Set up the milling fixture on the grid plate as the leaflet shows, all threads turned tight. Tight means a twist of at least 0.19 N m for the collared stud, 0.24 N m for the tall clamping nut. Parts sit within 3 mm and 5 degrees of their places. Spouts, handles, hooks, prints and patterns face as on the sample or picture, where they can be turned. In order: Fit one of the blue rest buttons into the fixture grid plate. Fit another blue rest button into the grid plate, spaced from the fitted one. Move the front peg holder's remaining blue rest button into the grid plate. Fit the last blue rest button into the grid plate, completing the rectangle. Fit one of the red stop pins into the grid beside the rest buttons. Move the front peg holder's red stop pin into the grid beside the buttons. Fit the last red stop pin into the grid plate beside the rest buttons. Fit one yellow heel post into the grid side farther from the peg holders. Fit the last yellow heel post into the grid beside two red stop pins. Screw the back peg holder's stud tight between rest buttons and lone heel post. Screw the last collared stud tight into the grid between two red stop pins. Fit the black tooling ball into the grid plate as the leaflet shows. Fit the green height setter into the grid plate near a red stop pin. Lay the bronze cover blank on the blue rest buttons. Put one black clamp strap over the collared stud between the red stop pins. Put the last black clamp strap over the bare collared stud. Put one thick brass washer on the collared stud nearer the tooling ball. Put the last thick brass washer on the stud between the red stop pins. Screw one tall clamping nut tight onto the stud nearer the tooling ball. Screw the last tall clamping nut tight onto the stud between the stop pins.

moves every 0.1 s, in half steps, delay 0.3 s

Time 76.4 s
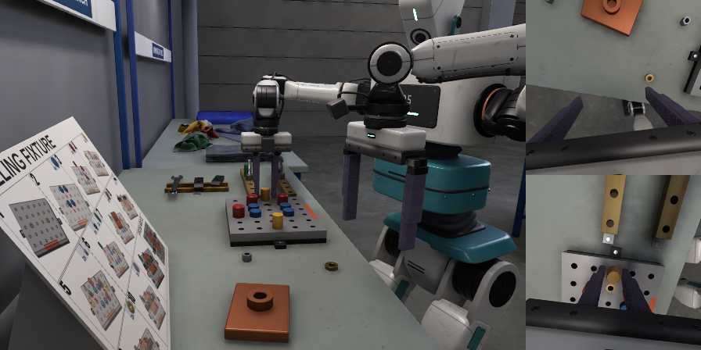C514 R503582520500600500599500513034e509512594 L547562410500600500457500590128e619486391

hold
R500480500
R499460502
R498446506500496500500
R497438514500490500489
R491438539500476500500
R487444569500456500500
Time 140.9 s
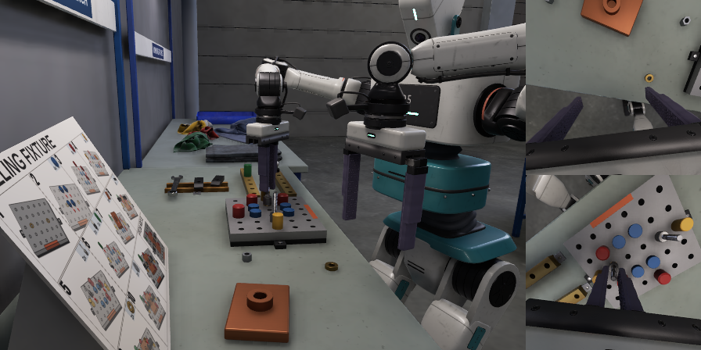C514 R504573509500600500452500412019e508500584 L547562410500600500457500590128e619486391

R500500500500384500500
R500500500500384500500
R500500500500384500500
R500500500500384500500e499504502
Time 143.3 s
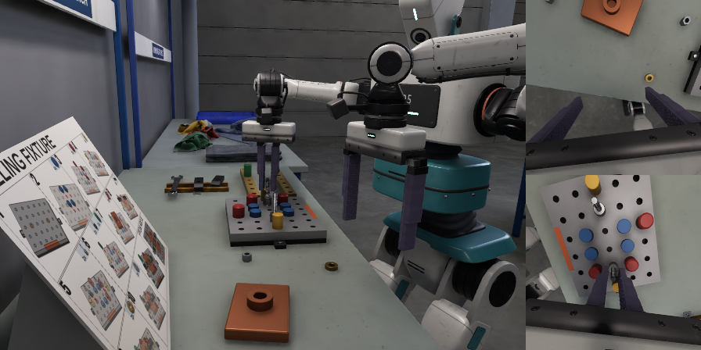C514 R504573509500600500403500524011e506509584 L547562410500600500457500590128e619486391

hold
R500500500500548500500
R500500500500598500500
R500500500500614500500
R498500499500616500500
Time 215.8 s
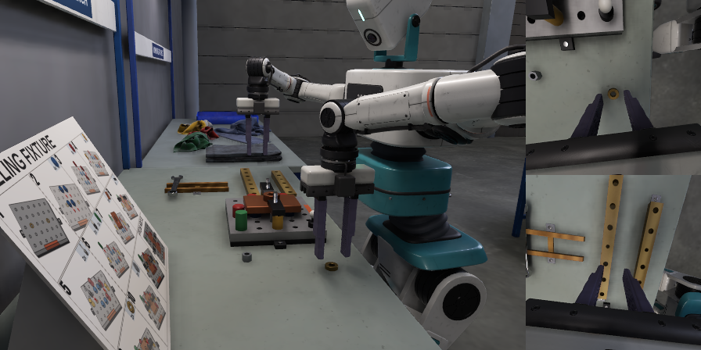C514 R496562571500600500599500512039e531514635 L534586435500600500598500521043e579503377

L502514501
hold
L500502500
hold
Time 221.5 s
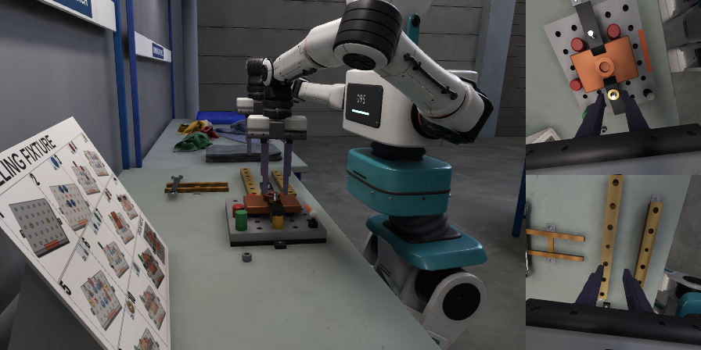C514 R496562571500600500599500512039e531514635 L508565479500600500600500496035e538484411

L403510488475526504500
L390516494473530505500
L384522498472532507500
L381524502473532512500
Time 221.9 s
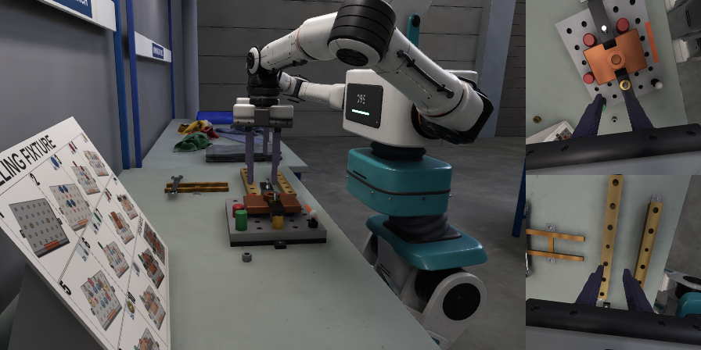C514 R496562571500600500599500512039e531514635 L498560477499600493599500488043e535483417

L380526503472532514500
L380528499473532516500
L381530491475532517500
L381532476475532517500
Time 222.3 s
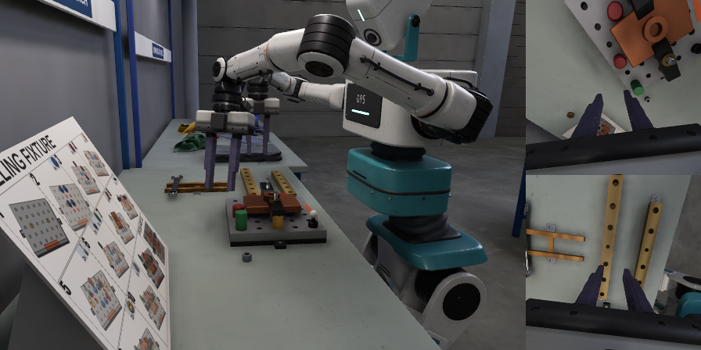C514 R496562571500600500599500512039e531514635 L473565476491596474594499465043e525488436

L386534463476532519500
L402532454481528519500
L418530449483524518500
L434530452487520514500
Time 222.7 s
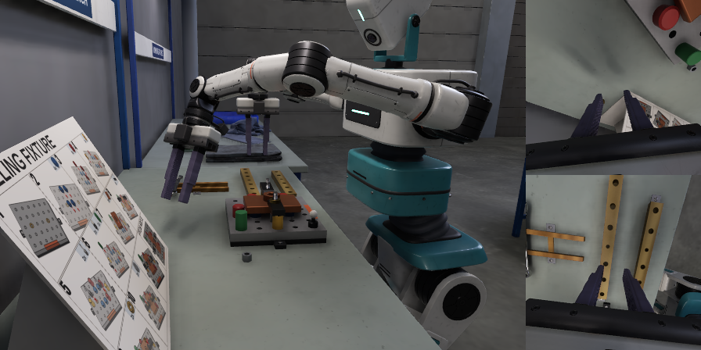C514 R496562571500600500599500512039e531514635 L447571474474588460583499444043e520499452

L453528459492514510500
L472522469
L486518480
L493510489499502502500
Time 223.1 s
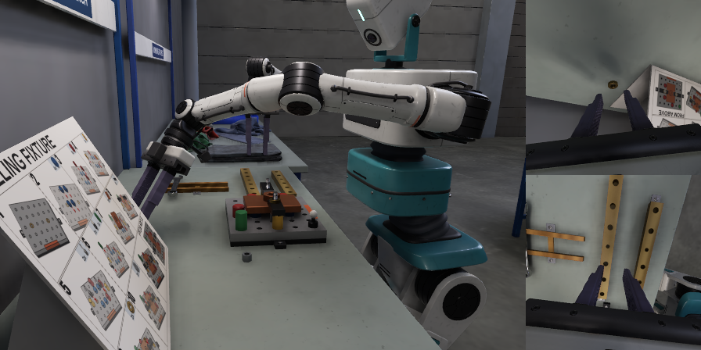C514 R496562571500600500599500512039e531514635 L429578463457579455572499430043e519507454

hold
L500500500
hold
L500502500
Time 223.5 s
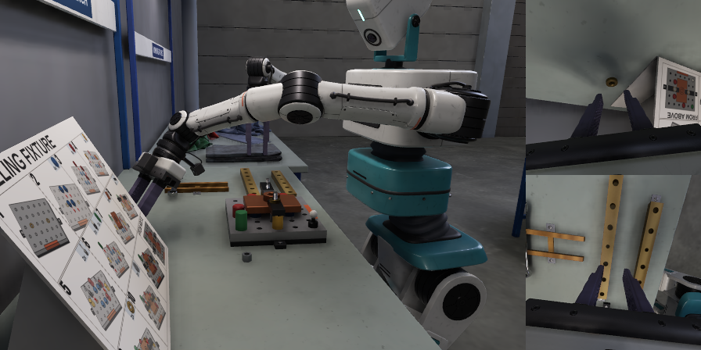C514 R496562571500600500599500512039e531514635 L425582458454577456569500428043e518510452

L499512502
L501522503
L502526501
L500524500
L500520500
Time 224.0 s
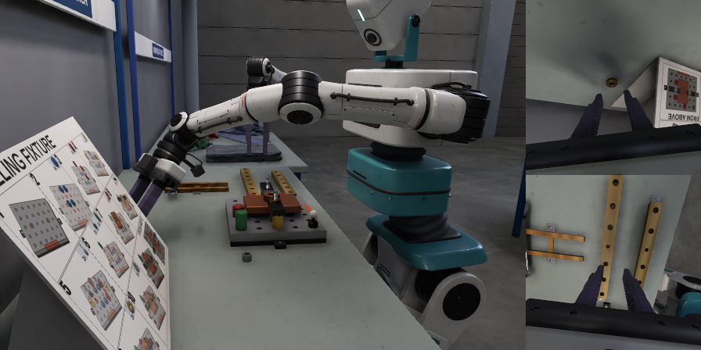C514 R496562571500600500599500512039e531514635 L424583458454577456569500428043e518511452

L500514500
hold
L499502502
hold
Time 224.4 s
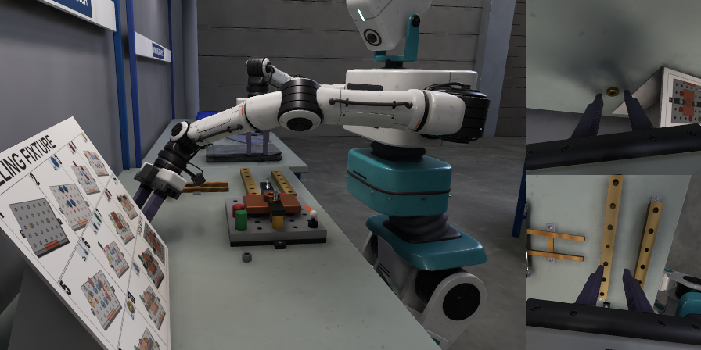C514 R496562571500600500599500512039e531514635 L425589458454577456569500428043e518514453

hold
L500500500500500500460
L500500500500500500460
L500500500500500500460
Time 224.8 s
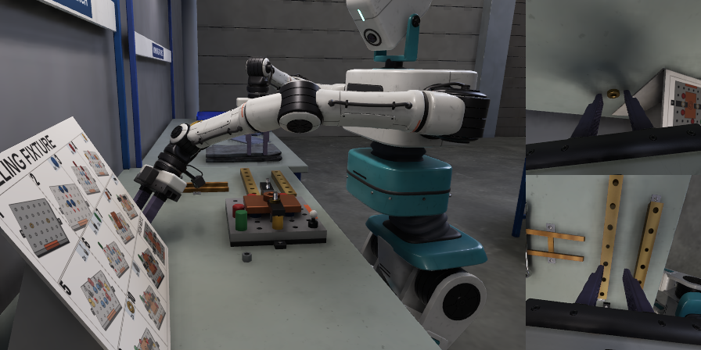C514 R496562571500600500599500512039e531514635 L425589459454577456569500428043e518515453

hold
L500500500500500500460
hold
L500498500
L500488506
L501472515
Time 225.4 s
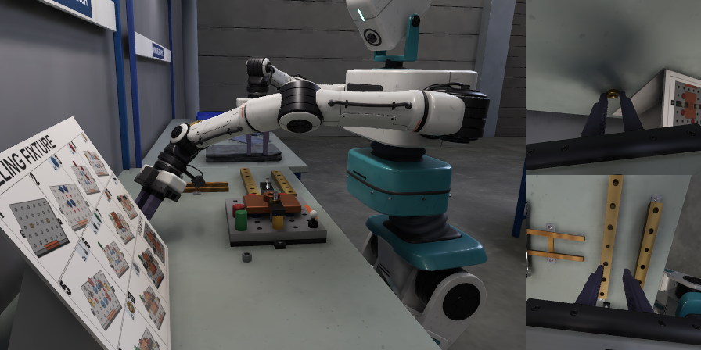C514 R496562571500600500599500512039e531514635 L424589459454577456569500428024e518515453

L508454532
L522442546
L549438555
L570440560500506500500e510434476
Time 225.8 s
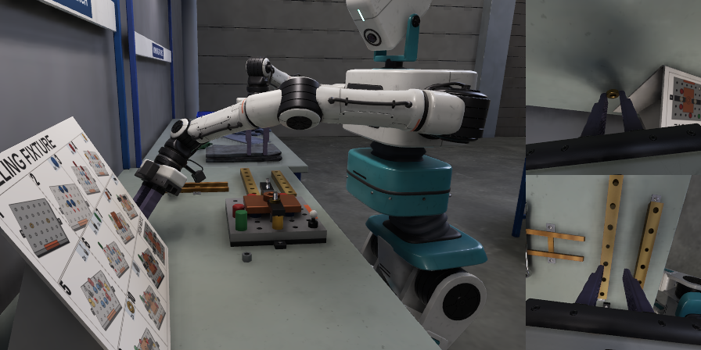C514 R496562571500600500599500512039e531514635 L425585461454577456569500428024e518513453

L574452555501524498500e516430453
L572464548501540498500e521432438
L577468547501550498500
L589468554501562498500
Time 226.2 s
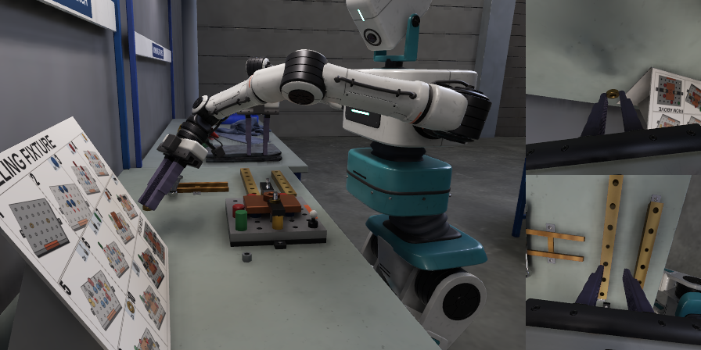C514 R496562571500600500599500512039e531514635 L436572474451576458565501424024e520501452

L601470558499570497500
L608474556499572497500
L612478555501574498500e546468423
L616482557501574498500e546478427
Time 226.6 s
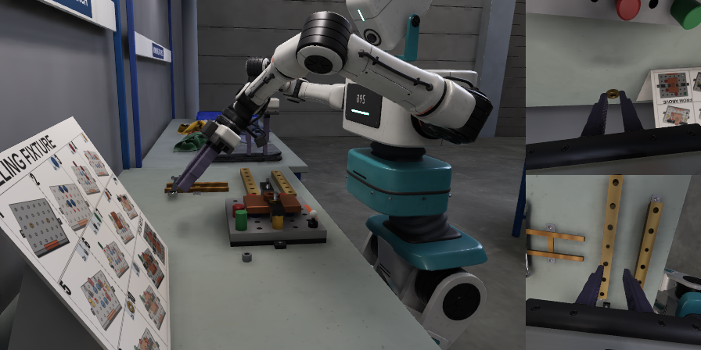C514 R496562571500600500599500512039e531514635 L455564485438576482528500404024e526486437

L616486557501572498500e541490436
L607494558501568498500e533496448
L595500556501560498500e521500465
L579506548501548498500e510504482
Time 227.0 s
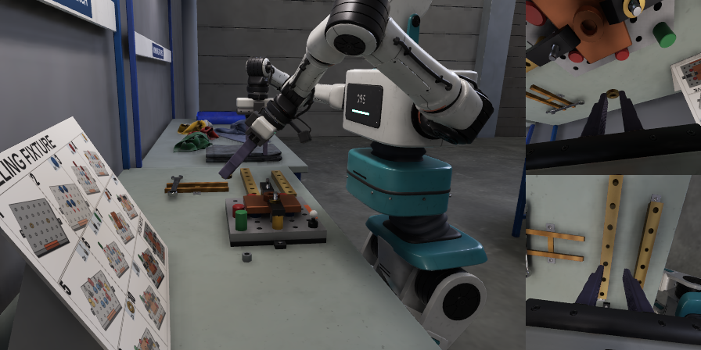C514 R496562571500600500599500512039e531514635 L480560497438576517474500404024e536479420

L557510537501532498500
L533516520500516500500
L516518510
L505510504
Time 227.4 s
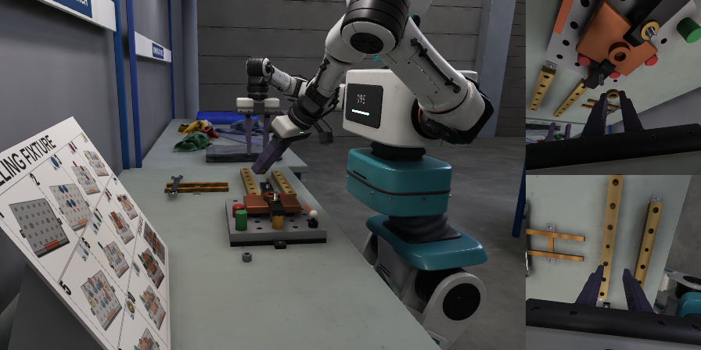C514 R496562571500600500599500512039e531514635 L500560508450577540438500422024e541479413

hold
L500500500
hold
L500502500
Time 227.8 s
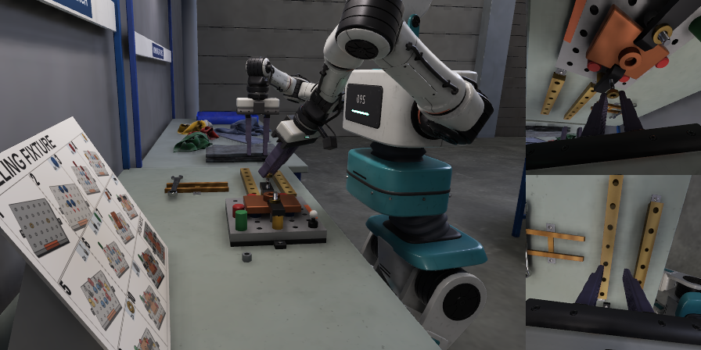C514 R496562571500600500599500512039e531514635 L503562510451577542434500425024e539481413

hold
L500506500
L500514500
L500520500
L500524500
L500524500
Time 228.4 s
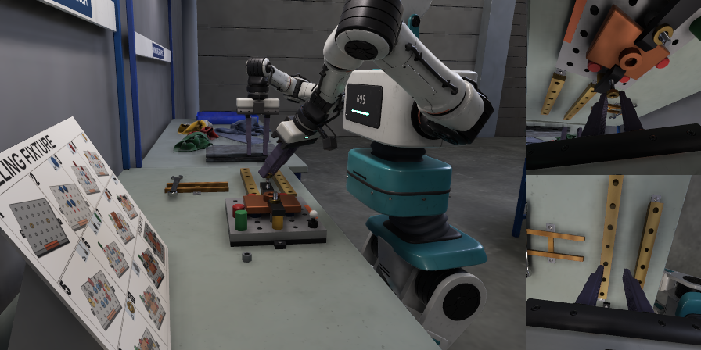C514 R496562571500600500599500512039e531514635 L503563511451577542434500425024e538481413

L500520500e492508506
L500514500e495504502
hold
hold
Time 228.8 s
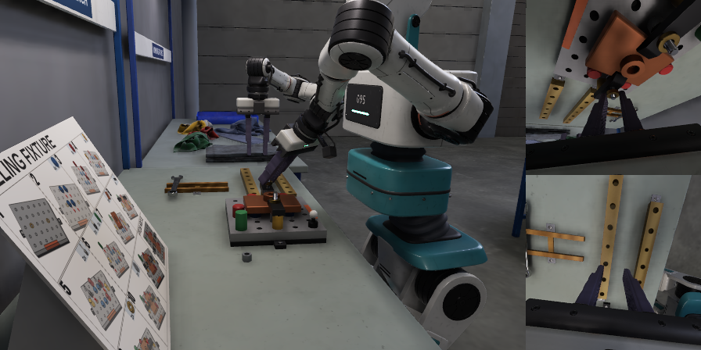C514 R496562571500600500599500512039e531514635 L503568511451577542434500425024e536485414

hold
L500502500500500500511
hold
hold
hold
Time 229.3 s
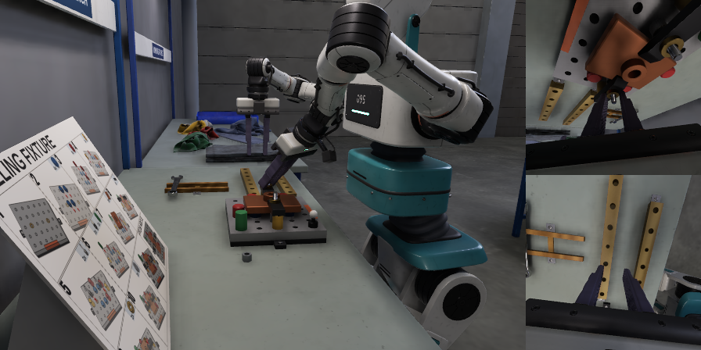C514 R496562571500600500599500512039e531514635 L503570511451576542434500425024e535486414

hold
hold
L500482500
L500464500
L500448500
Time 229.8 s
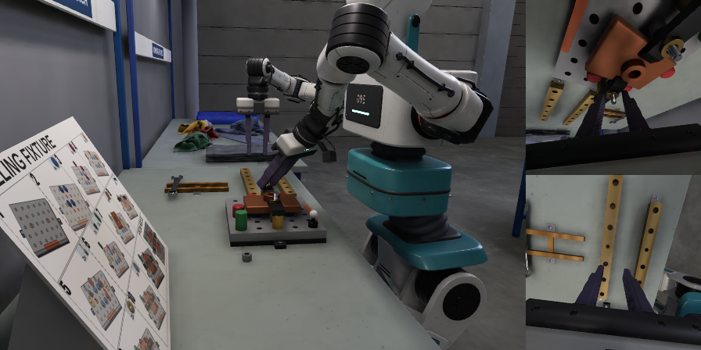C514 R496562571500600500599500512039e531514635 L503570510451576542434500425035e535486414

L500442494501498498500e536454493
L498458468498492495500
L497476440496486494500
L499490411492480491500
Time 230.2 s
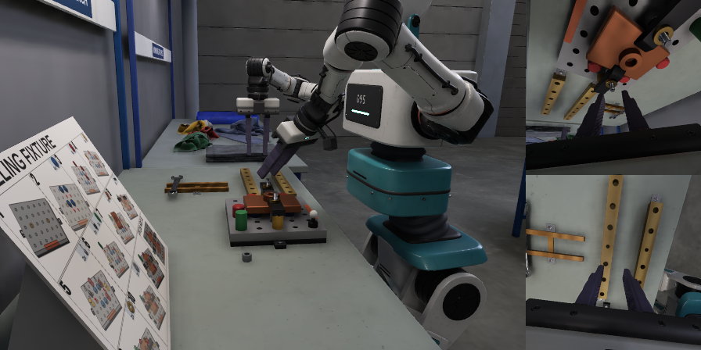C514 R496562571500600500599500512039e531514635 L503561510451577542434500424035e538481413

L500496390491474489500e560498442
L500500382492472487500e568504439
L502504378492472487500e567516440
L500506375493470485500e566524444
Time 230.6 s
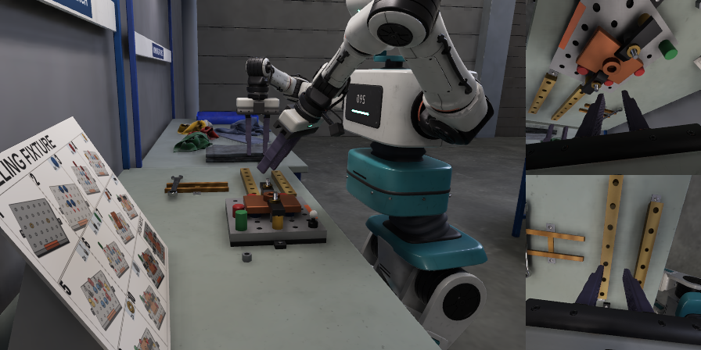C514 R496562571500600500599500512039e531514635 L503556495451581533445500417035e549476405

L501506374493470485500e566528449
L501508374493470485500
L502510376493470485500
L502510376493470483500
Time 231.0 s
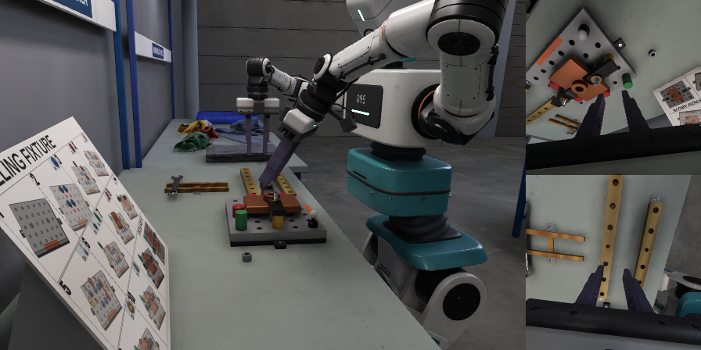C514 R496562571500600500599500512039e531514635 L503557468455587519464501407035e564480391

L500510375495470484500
L500512375497470484500
L502514376497470484500
L504516377497470484500e527544484
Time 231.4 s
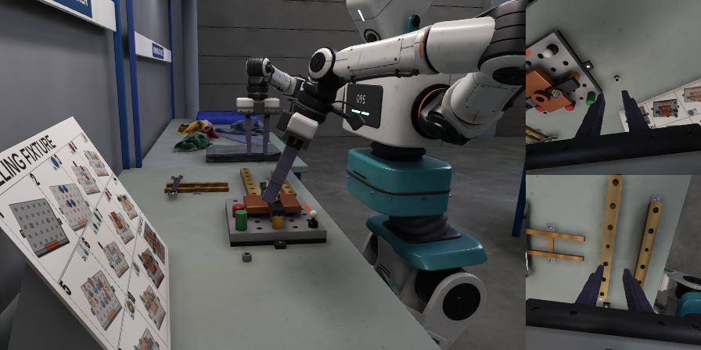C514 R496562571500600500599500512039e531514635 L503559441463593506486501401035e578489381

L502516376498468482500e517540487
L502516376500468483500e511526493
L503518379499470485500e505512498
L503520379499470485500
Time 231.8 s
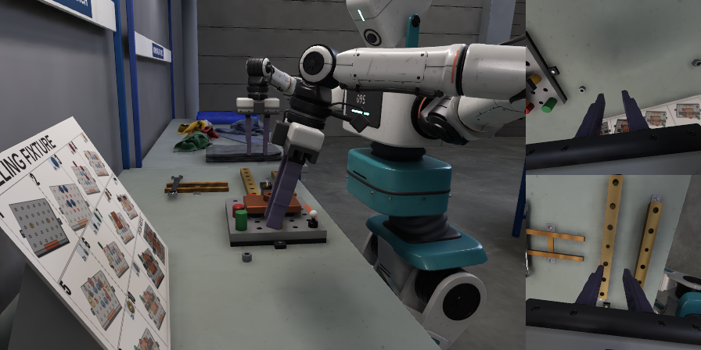C514 R496562571500600500599500512039e531514635 L504561414474596499508502400035e586499376

L503522379501470485500
L503526380503472484500
L503530385503472486500
L501534397502474488500
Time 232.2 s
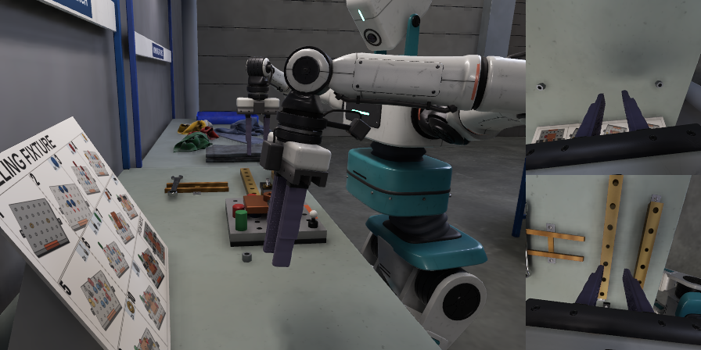C514 R496562571500600500599500512039e531514635 L505565387486599497531501405035e588503375

L501536411501478490500
L501542435501484492500
L499546460499490496500
L499540478
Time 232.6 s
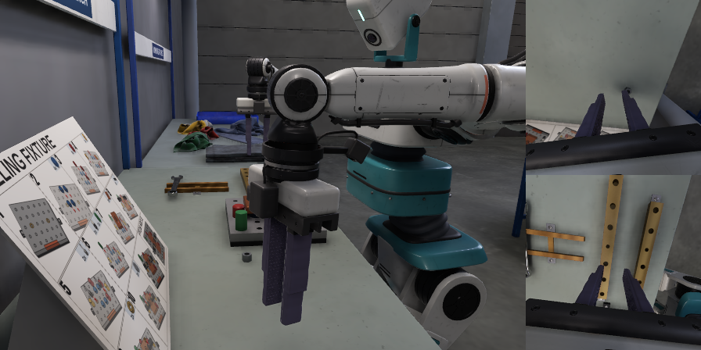C514 R496562571500600500599500512039e531514635 L506572364497600500549501413035e583504376

L500528494498498499500
L501514498
hold
L500500500
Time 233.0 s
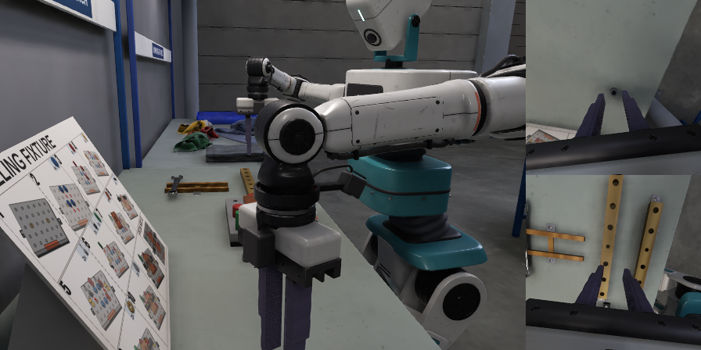C514 R496562571500600500599500512039e531514635 L506581356500600500554500416035e578506376

hold
L500502500
L498512499
L500524500
L500530500e499520497
L500530500
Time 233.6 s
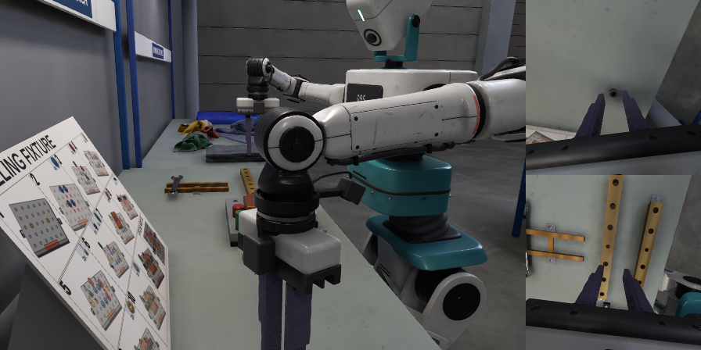C514 R496562571500600500599500512039e531514635 L506582356500600500555500416035e578506376

L500524500
L500516500
L500508500
hold
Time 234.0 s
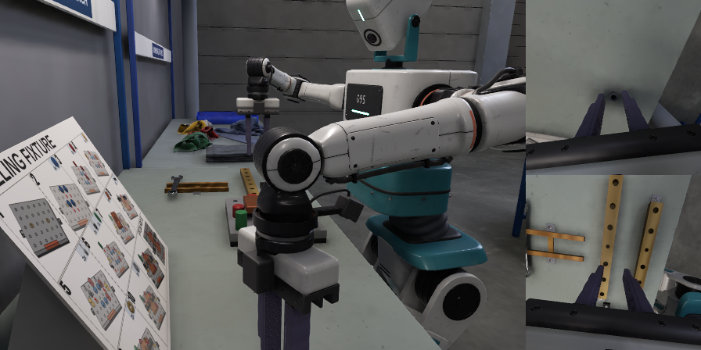C514 R496562571500600500599500512039e531514635 L506589356501600500555500416035e577509376

L500500500
hold
L500500500500500500465
hold
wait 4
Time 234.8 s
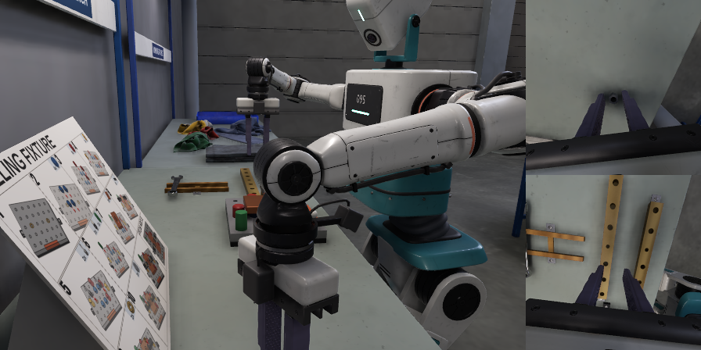C514 R496562571500600500599500512039e531514635 L506591356500600500555500416035e577510376

L500496500
L500482500
L499464502
L500444506
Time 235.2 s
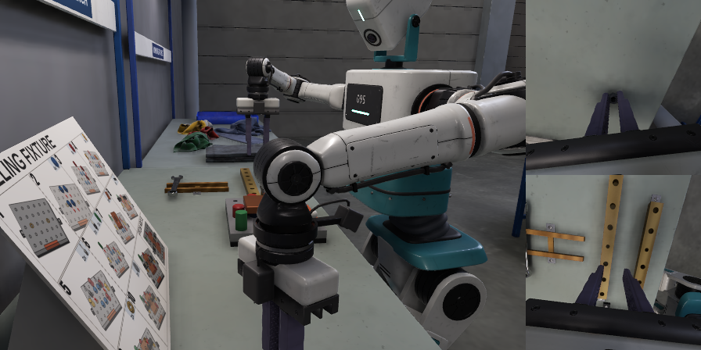C514 R496562571500600500599500512039e531514635 L506591356500600500555500416016e577510376

L500432517500496500500
L502436545500488500500
L501446572500482500500
L501454596501476498500
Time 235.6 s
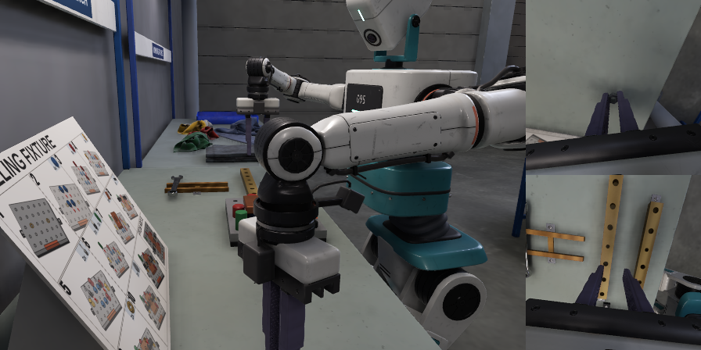C514 R496562571500600500599500512039e531514635 L506581357500600500555500417016e579507376

L502462611503472499500e501482503
L502470619502472501500e494480504
L503474621503472499500e487480506
L502478619503470499500e478478509
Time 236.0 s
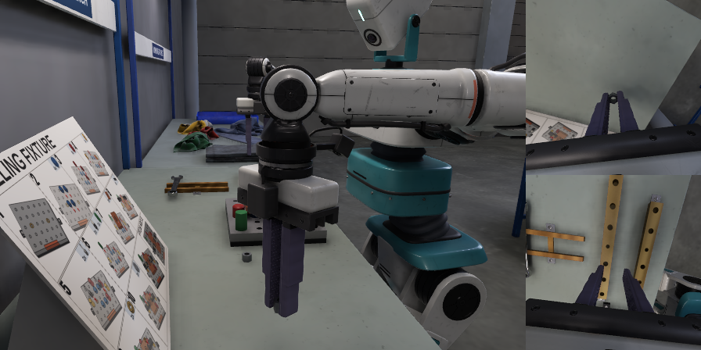C514 R496562571500600500599500512039e531514635 L506570371500600499565499424016e581505376

L501480621503470499500e470474513
L502482623503470499500e463472517
L500484623502470501500e454468522
L501488621502470501500e448466529
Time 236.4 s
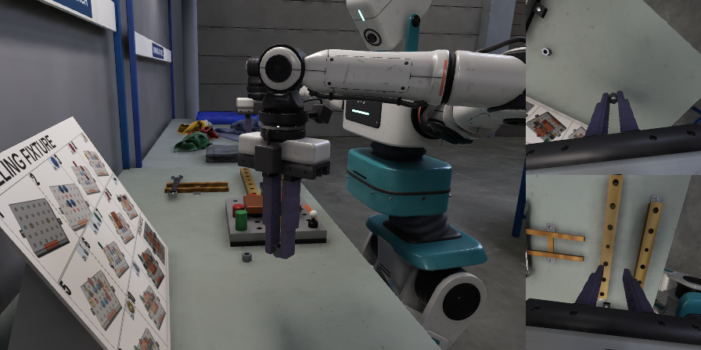C514 R496562571500600500599500512039e531514635 L507564398500600499581500441016e579501377

L501490621503470499500e443464536
L500490623503470499500e438462544
L500492623502468501500e435460554
L502496623502468501500
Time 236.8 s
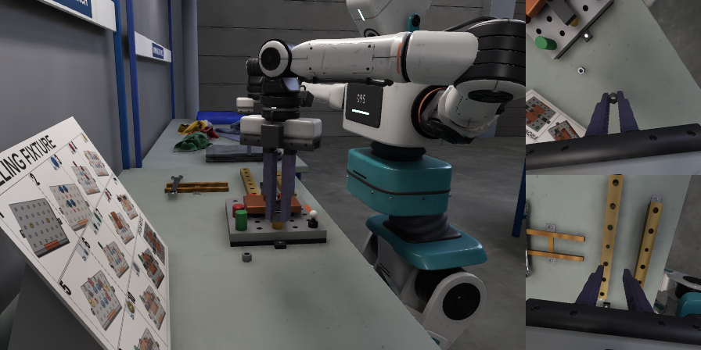C514 R496562571500600500599500512039e531514635 L507561425500600499592500461016e569493382

L501498621502470501500
L502500613502472501500
L501504602502476501500
L499508582502480501500
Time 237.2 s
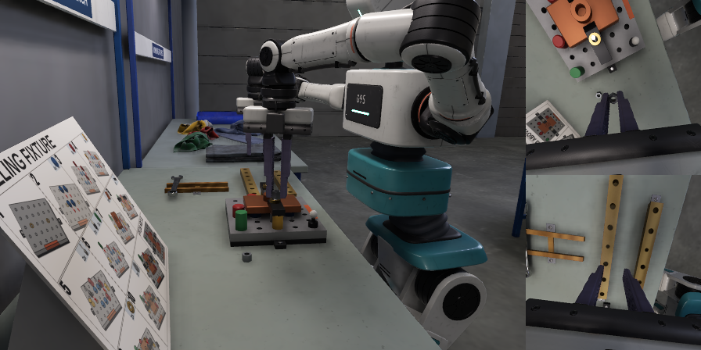C514 R496562571500600500599500512039e531514635 L508559452500600499599500483016e555484394

L499514563502484501500
L500520536503490499500
L500522513
L500514500
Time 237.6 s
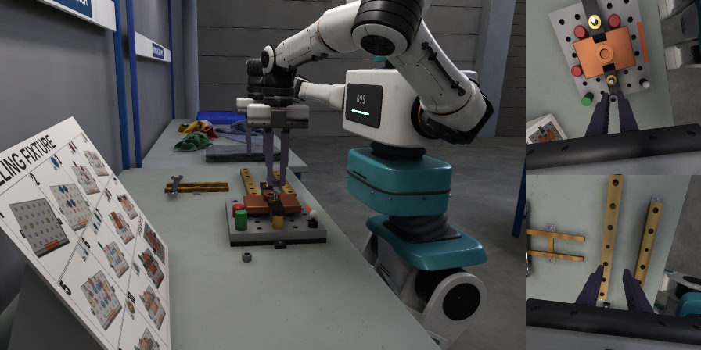C514 R496562571500600500599500512039e531514635 L508560474500600499600500502016e543479409

hold
hold
hold
L498502499
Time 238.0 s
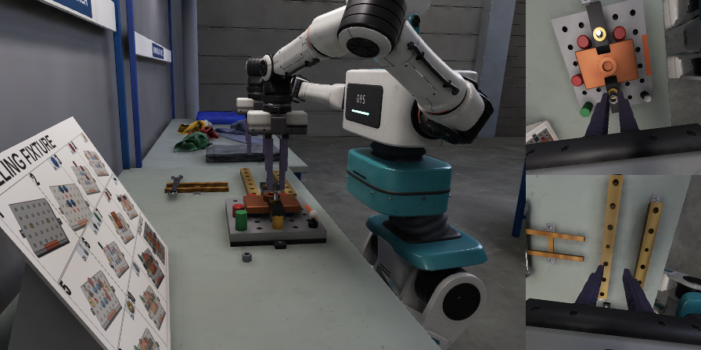C514 R496562571500600500599500512039e531514635 L508564479501600500600499506016e540480413

L498504499
L498510499
L498516499e499498504
L500518500e499498504
L500518500e496506501
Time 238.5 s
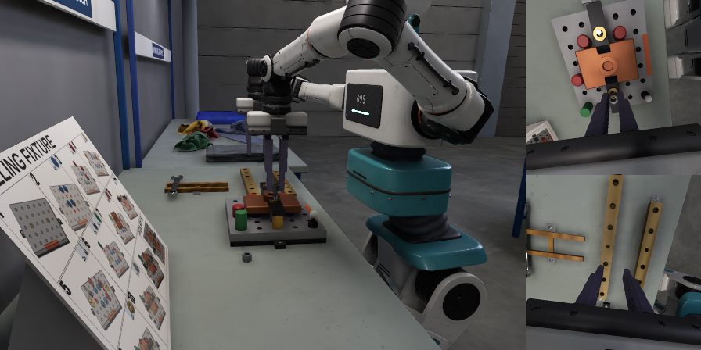C514 R496562571500600500599500512039e531514635 L508564479500600500600500506016e539480413

L500510500499500502500
hold
hold
L498502499500548500500
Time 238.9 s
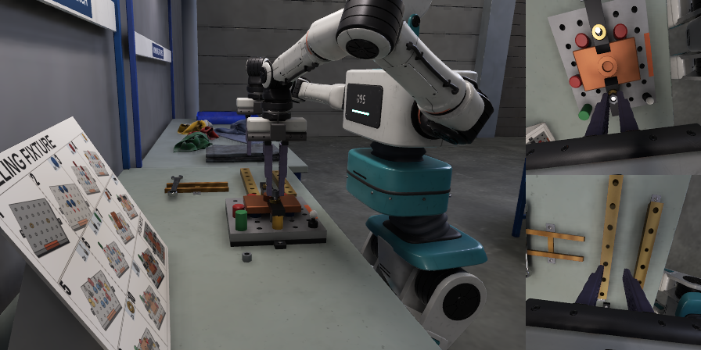C514 R496562571500600500599500512039e531514635 L508568479500600500600500506016e539481413

L498502499500598500500
L498502499500614500500
L498502499500616500500
L498502499500616500500e494522492
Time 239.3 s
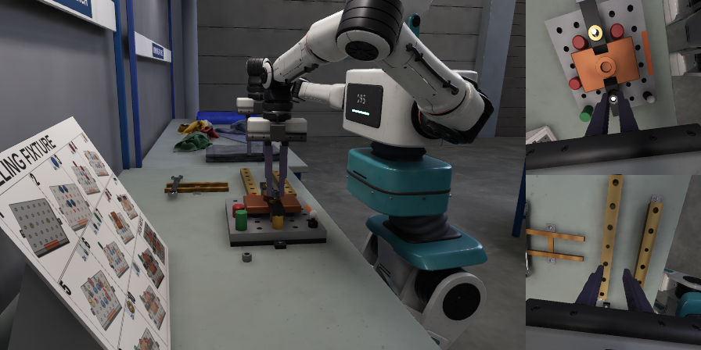C514 R496562571500600500599500512039e531514635 L508568479500600500600500492016e538482412

L498502499500616500500
L498502499500616500500
L498502499502616501500
L498502499502616501500e496518494
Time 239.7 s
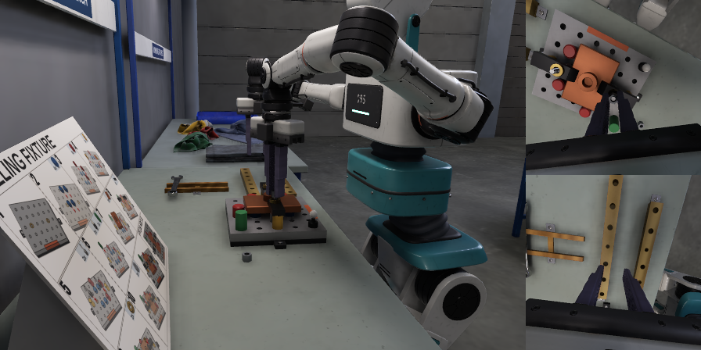C514 R496562571500600500599500512039e531514635 L508568479501600500548500412016e536489410

L498502499500616500500
L498502499500616500500
L498502499500616500500
L498502499500616500500
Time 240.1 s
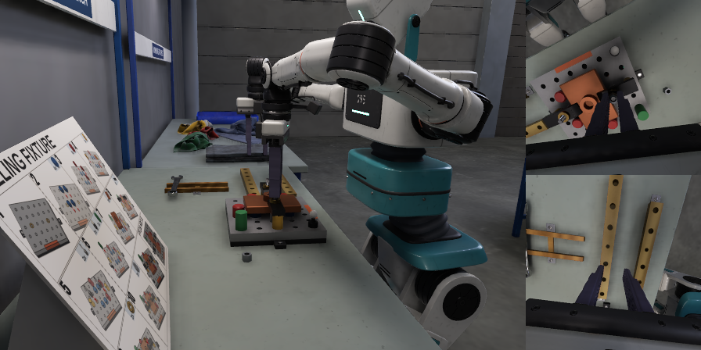C514 R496562571500600500599500512039e531514635 L508568479500600500473500404016e535492409

L498502499500616500500e497516497
L498502499500614500500
L498502499500614500500
L498502499500616500500
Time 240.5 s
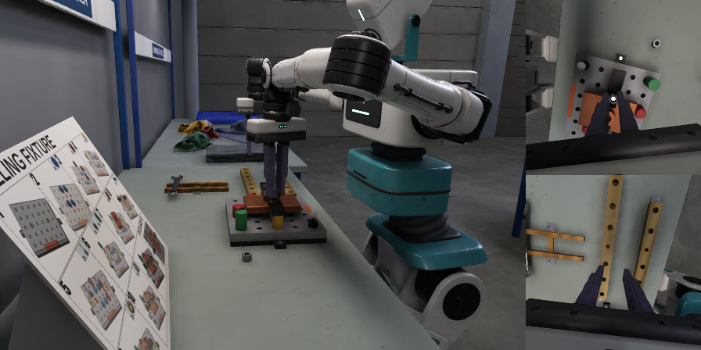C514 R496562571500600500599500512039e531514635 L508568479500600500408500460016e534497409

L498502499500616500500e498510499
L498502499500614500500
L498502499500614500500
L498502499500616500500
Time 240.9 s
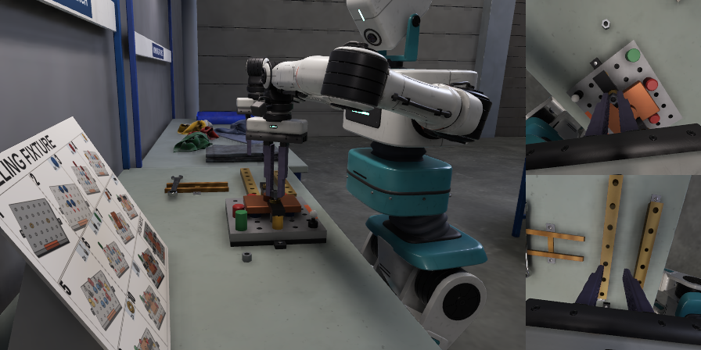C514 R496562571500600500599500512039e531514635 L508568479500600500411500546016e533501408

L498500499500616500500
L498500499500614500500
L498500499500614500500e497510501
L498500499500614500500
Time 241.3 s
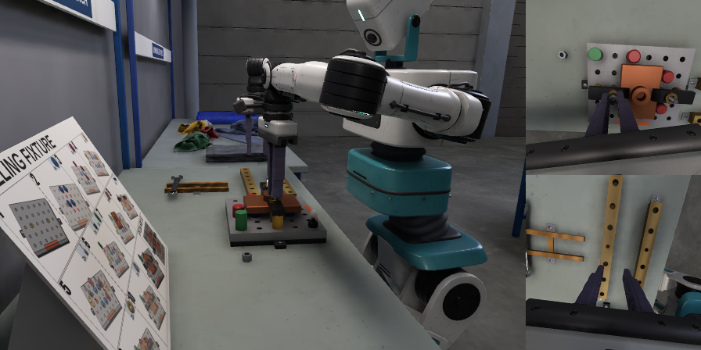C514 R496562571500600500599500512039e531514635 L508568479500600500479500598016e533504408

L498500499499606502510
L498500499499566502500
L498500499500524500500
hold
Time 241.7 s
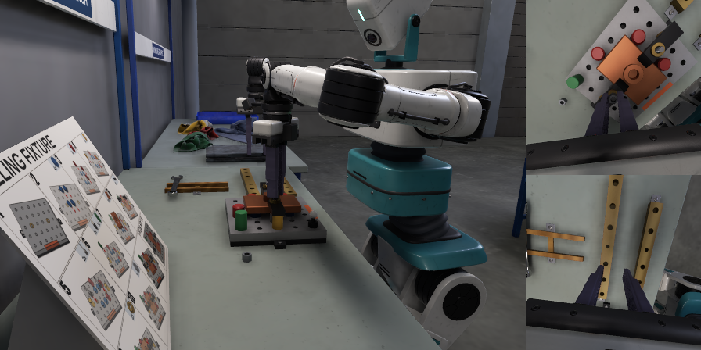C514 R496562571500600500599500512039e531514635 L508568479500600501569500572016e532508408

L500500500498490499500
L502500501498450499500e499490502
L502500501500408500500
L500500500499390502500
